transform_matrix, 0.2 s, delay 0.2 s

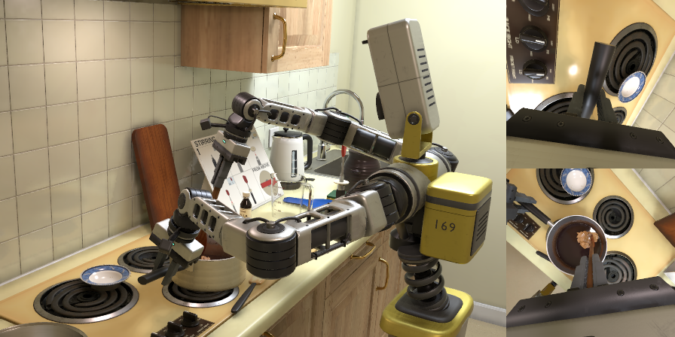R 497 152 256, 26 20 -94, 86 -50 13, 9. L 465 401 93, 42 4 -91, 91 5 42, 23. Base. Camera -375 1341 673, 52 -81 -25, -83 -55 4
right matrix: 0.440 0.859 0.261 0.497 0.844 -0.495 0.205 0.152 0.305 0.130 -0.943 0.256; gripper: 0.009
left matrix: -0.064 0.906 0.419 0.465 0.998 0.050 0.044 0.401 0.018 0.421 -0.907 0.093; gripper: 0.023
base: 0.000 0.000 0.000

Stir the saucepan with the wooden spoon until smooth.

right matrix: 0.447 0.861 0.241 0.485 0.848 -0.494 0.193 0.145 0.286 0.118 -0.951 0.281; gripper: 0.000
left matrix: -0.055 0.908 0.416 0.467 0.998 0.041 0.042 0.402 0.021 0.418 -0.908 0.092; gripper: 0.017
